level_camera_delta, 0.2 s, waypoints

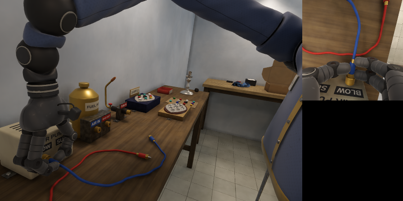R -213 298 382, 8 100 -3, -30 0 -96, 5, tips 0 -15 157, 15 12 160, -15 12 159. Base. Camera 1136, 3 28 96, 100 -9 0

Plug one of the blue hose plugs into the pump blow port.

R500499501500500500495t500500499i500502499m500502499 B500500500
